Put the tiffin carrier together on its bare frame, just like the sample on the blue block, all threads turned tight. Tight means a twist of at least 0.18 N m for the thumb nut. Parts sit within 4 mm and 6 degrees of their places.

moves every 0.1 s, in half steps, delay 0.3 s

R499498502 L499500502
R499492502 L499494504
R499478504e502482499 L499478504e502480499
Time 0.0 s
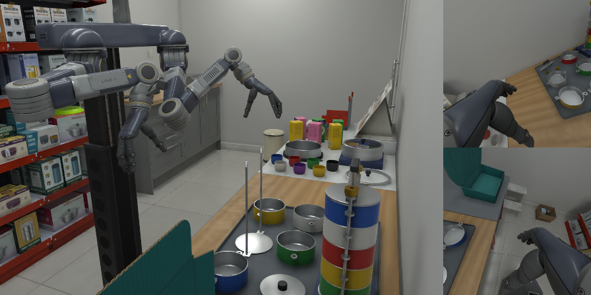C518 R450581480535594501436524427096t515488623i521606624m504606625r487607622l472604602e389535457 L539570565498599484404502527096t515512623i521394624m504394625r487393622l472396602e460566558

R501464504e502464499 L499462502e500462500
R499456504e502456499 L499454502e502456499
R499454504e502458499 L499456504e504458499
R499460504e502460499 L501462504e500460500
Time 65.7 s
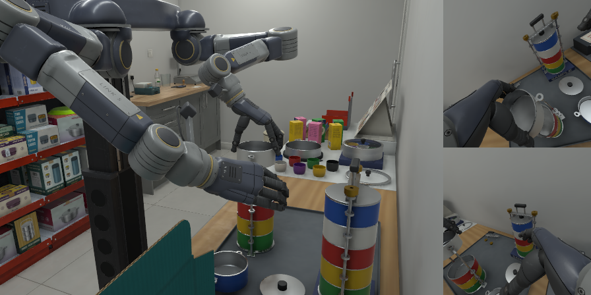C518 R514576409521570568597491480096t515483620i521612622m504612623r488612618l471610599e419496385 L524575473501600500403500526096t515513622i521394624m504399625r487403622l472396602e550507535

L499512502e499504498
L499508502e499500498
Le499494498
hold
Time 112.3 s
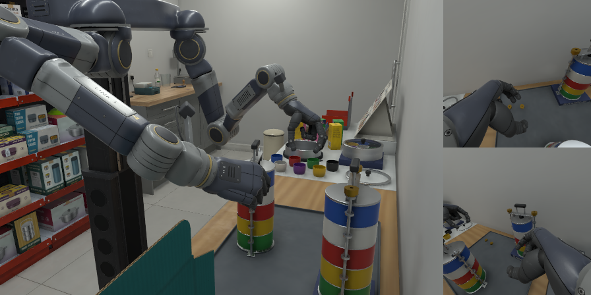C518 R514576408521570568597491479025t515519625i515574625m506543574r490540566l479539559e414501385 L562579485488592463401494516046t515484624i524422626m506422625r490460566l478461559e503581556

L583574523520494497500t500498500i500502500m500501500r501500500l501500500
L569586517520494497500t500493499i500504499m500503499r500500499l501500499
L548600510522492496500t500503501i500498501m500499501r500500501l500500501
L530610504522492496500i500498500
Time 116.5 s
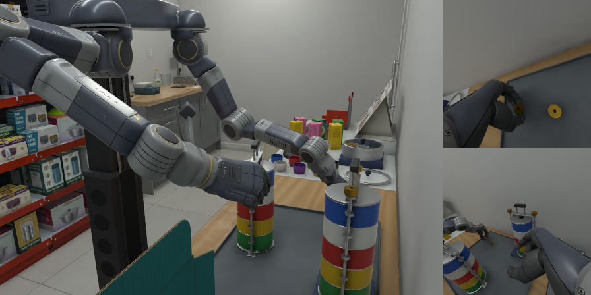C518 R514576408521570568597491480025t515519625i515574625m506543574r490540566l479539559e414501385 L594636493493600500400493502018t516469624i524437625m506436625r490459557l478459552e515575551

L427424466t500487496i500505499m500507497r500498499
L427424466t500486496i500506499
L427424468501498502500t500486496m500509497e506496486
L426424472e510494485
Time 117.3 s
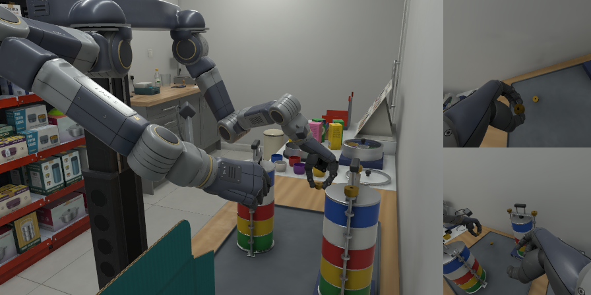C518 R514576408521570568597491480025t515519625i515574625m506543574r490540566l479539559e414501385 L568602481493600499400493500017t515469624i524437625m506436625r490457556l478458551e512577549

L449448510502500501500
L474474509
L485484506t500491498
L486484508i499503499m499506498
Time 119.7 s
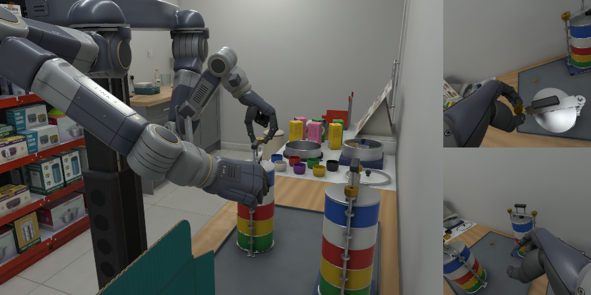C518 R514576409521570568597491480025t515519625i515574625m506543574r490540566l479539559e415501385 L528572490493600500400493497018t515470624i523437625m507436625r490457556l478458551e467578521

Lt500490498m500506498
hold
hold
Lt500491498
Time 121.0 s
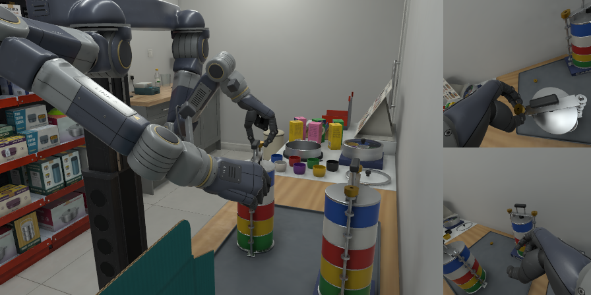C518 R514576408521570568597491480025t515519625i515574625m506543574r490540566l479539559e415501385 L528574489496600500400496497018t515470624i524437625m506436625r490457556l478458551e465579524

hold
Lt501492498
L499500502
hold
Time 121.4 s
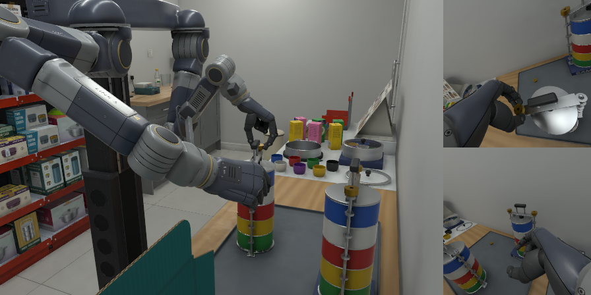C518 R514576408521570568597491480025t515519625i515574625m506543574r490540566l479539559e415501385 L528576489497600500400497497018t515470624i524438624m506436625r490457556l478458551e464579527

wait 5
L499500504500522500500
L499500504500546500500
L499500504498552501500
L499500504498552501500
L499500504500554500500
L499500502499550498500t499494499m500504499
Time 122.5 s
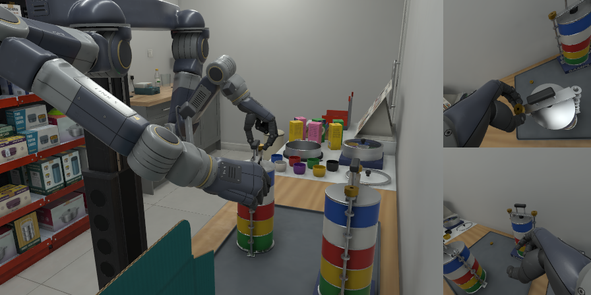C518 R514576408521570568597491479025t515519625i515574625m506543574r490540566l479539559e415501385 L528576490496600501400496509018t516470624i524437624m506437625r490457556l478458551e466581530

L499500502499530498500t499498500i500501500m500501500
Lt500501500i500499500m500499500
Lt500502500i500498500m500498500
Lt500503500i500496500m500496500
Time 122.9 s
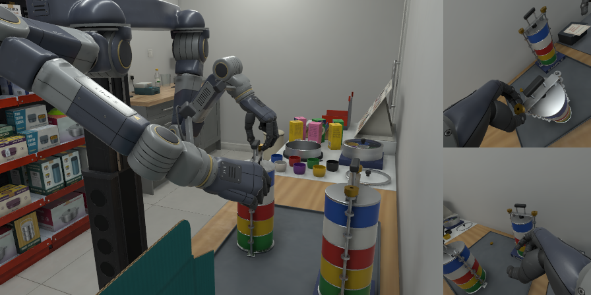C518 R514576408521570568597491479025t515519625i515574625m506543574r490540566l479539559e415501385 L528576490497600502414497552018t517470624i524437625m506437625r490457556l478458551e469582534

Lt500503500i500496500m500496500
Lt500503500i500498500r500501501l500500501
Lt499502500i500498501m500498500r500503503l501502503
Lr500502506l500501503
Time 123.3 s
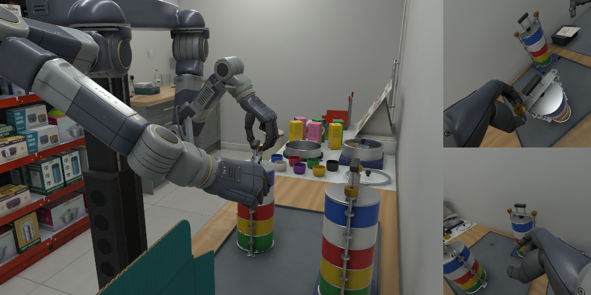C518 R514576408521570568597491479025t515519625i515574625m506543574r490540566l479539559e415501385 L528576490497600502417497555022t517472625i524435625m506435625r490457556l478458551e469583535

Lr500500505l501502505
Lt499501500i500499500r500500503l500501503
Lr500500502
Lr500500502l500500502
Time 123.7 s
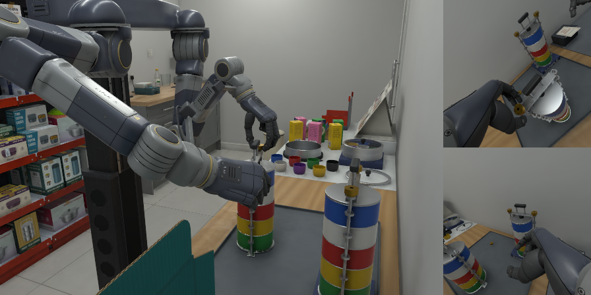C518 R514576408521570568597491479025t515519625i515574625m506543574r490540566l479539559e415501385 L528576490497600502417497555028t516475625i524432625m506431625r490459559l478460554e469583535

Lr500500502
Lr500500502
L499496504t500504500i500496500m500496500r500500502l501500502
L499474504t500505500i500495500m500495500
L501456504501502502500m500495500r500501501
L521462507501504502500e508472423
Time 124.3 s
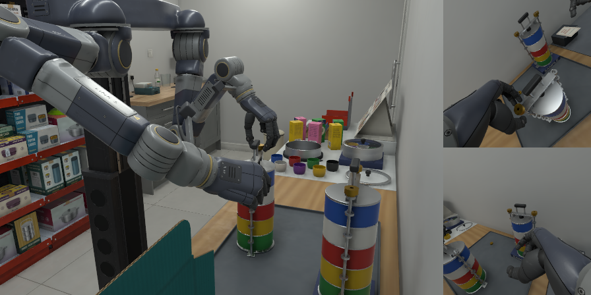C518 R514576408521570568597491479025t515519625i515574625m506543574r490540566l479539559e415501385 L528576490498600502417497555030t515476625i524431625m506431625r490459564l478460558e469583535

L545484513500506500500e517478441
L567522519500508500500e526494481
L582552525500508500500
L586566528500506500500
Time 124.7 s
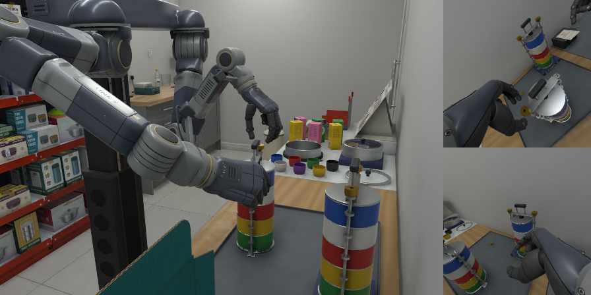C518 R514576408521570568597491479025t515519625i515574625m506543574r490540566l479539559e415501385 L530569490497600502417496556039t515480625i524426625m506426625r490460566l479461560e470579523

L585570524500506500500
L584572510500506500500
L583572492500506500500
L576570469500506500500e530486473
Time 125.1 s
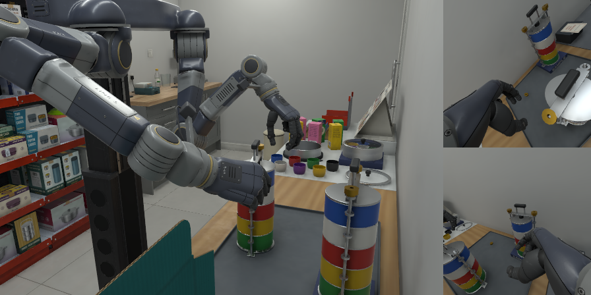C518 R514576409521570568597491479025t515519625i515574625m506543574r490540566l479539559e415501385 L547578495496600503421495561040t515480625i524426625m506425625r490460566l479461560e476579521

L570570452500506500500e531480469
L568570444499508498500e535478470
L566570445499508498500
L559578451500506500500
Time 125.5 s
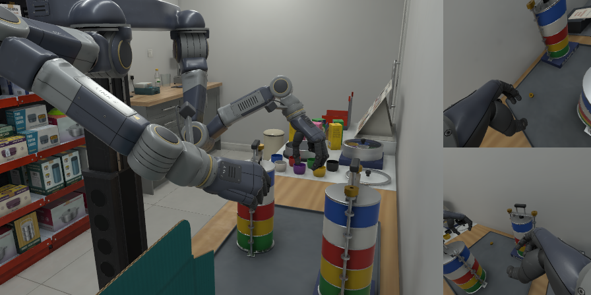C518 R514576408521570568597491479025t515519625i515574625m506543574r490540566l479539559e414501385 L566594493495600504424494565040t515480625i524426625m506425625r490460566l479461560e483577519

L549586458499506498500
L528592474499506498500
L509588489499506498500
L499572498
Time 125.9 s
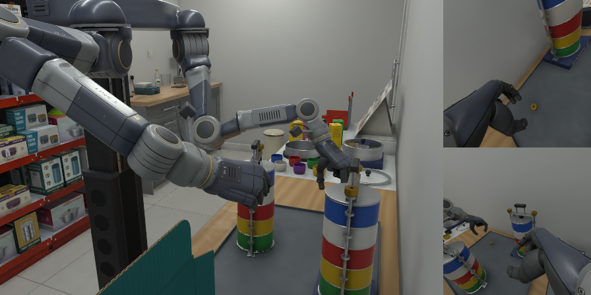C518 R514576408521570568597491479025t515519625i515574625m506543574r490540566l479539559e414501385 L581611481494600505428492569040t515480625i524426625m506425625r490460566l479461560e493572513

L497552503
L496526501
L497506503500500500500
hold
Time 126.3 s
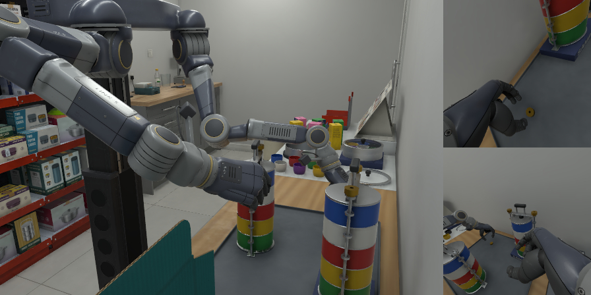C518 R514576408521570568597491479025t515519625i515574625m506543574r490540566l479539559e414501385 L585629477494600505431492572040t515480625i524426625m506425625r490460566l479461560e497572514

hold
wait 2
Le507504511
Le508510523
L499500502e509512526
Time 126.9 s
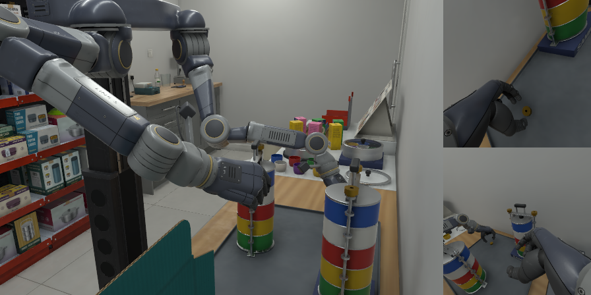C518 R514576408521570568597491480025t515519625i515574625m506543574r490540566l479539559e414501385 L585633477494600505431493572040t515480625i524426625m506425625r490460566l479461560e497572515

Le511512526
Le511510526
hold
hold
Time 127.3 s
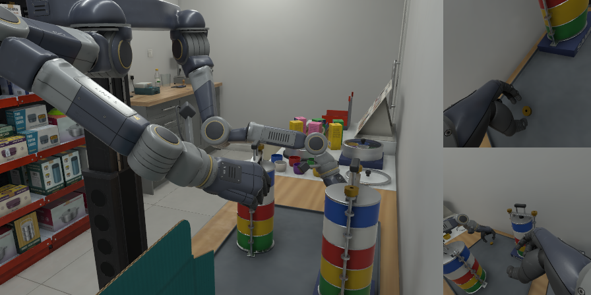C518 R514576408521570568597491480025t515519625i515574625m506543574r490540566l479539559e414501385 L585633477495600505431493572040t515480625i524426625m506425625r490460566l479461560e498574519

hold
L498518501
L498536501499502498500
L499536502
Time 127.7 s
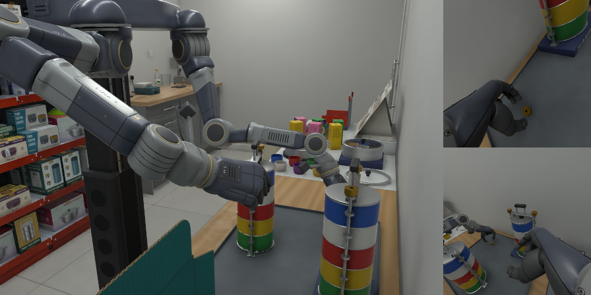C518 R514576408521570568597491480025t515519625i515574625m506543574r490540566l479539559e414501385 L585633477494600505431493572040t515480625i524426625m506425625r490460566l479461560e499576523

L499528502
L499522502
L499516502
L499508502
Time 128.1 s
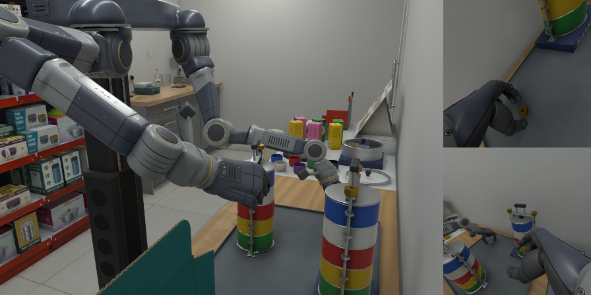C518 R514576408521570568597491479025t515519625i515574625m506543574r490540566l479539559e414501385 L585639477495600505431493572040t515480625i524426625m506425625r490460566l479461560e500576523

Lt500494500i500505500m500504500
L499500502t500488500i500512500m500512500
Lt500493500m500512500
Lt500495500i500506500m500505500
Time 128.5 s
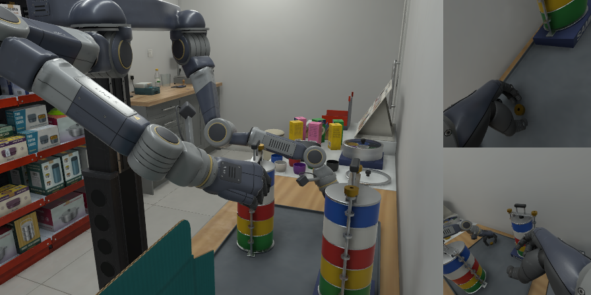C518 R514576408521570568597491479025t515519625i515574625m506543574r490540566l479539559e414501385 L585642477495600505431493572040t515480625i524426625m506425625r490460566l479461560e501575523

Lt500498499i499501499
Lt500491498i499503499m500502499r500500499l500500499
Lt501485495i499506498m500506497r500500497l500500497
Lt501488496
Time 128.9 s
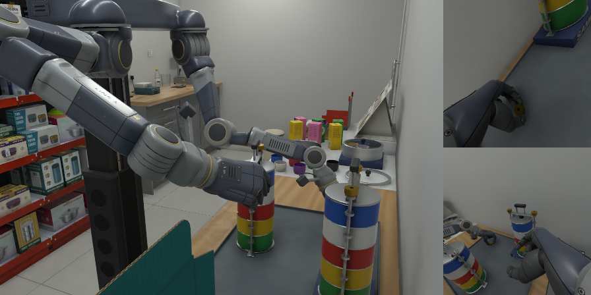C518 R514576408521570568597491479025t515519625i515574625m506543574r490540566l479539559e414501385 L585643477495600505431493572021t515472625i524436626m506436626r490460566l479461560e501575523

Lt501489497i499507498m500507498r500500497
Lt501490498m500506498r500500497l501499498
Ll501499498
Lr500500497l501499498
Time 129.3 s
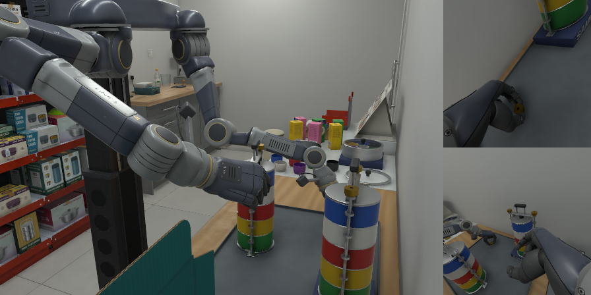C518 R514576408521570568597491479025t515519625i515574625m506543574r490540566l479539559e414501385 L585643477495600505431493572018t515469624i524436625m506436625r490460563l479461557e501575523

Lt501490497i499505499r500500497l500500498
Lt500491498m500504499l500500498
Lt500492498r500499498l500500498
Lt500493498i499504499r500499498l500500498
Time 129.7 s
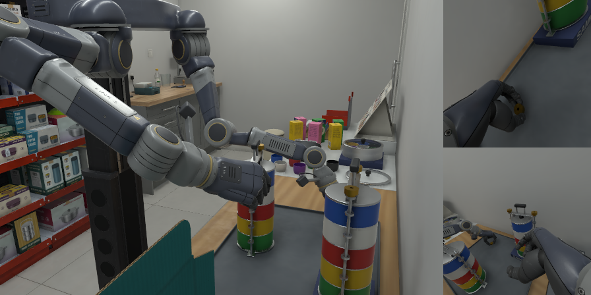C518 R514576408521570568597491479025t515519625i515574625m506543574r490540566l479539559e414501385 L585643477495600505431493572018t515469624i524437625m506436625r490460560l479460555e501575523

L501498502l500499498
Lt501494498m500503498r499499499
Li500503499r499498500
Lm500503499
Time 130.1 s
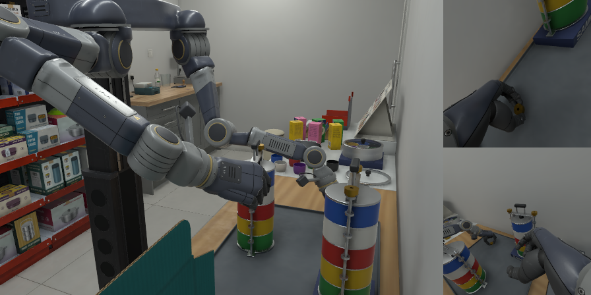C518 R514576408521570568597491479025t515519625i515574625m506543574r490540566l479539559e414501385 L585643477495600505431493572018t515470624i524437625m506436625r490459558l479460552e501575523

Lt501493498
L499484502t501491498i499504499m500504499r500499499
L499464502i499505499
L499442502500496500500m499505498
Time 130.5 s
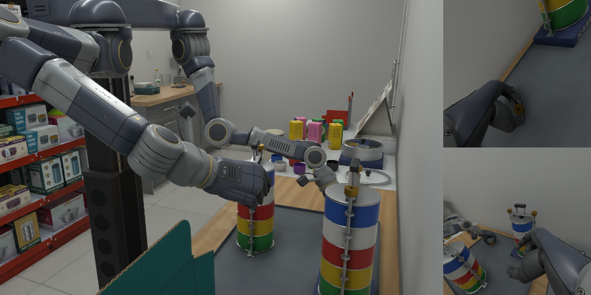C518 R514576408521570568597491479025t515519625i515574625m506543574r490540566l479539559e414501385 L585643477495600505431493572019t515470624i524437625m506436625r490458557l478459551e501575523

L499422502500492500500t500492498
L493408498500488500500
L485396492500484500500
L469398477500482500500t501490497i499506498m500505498
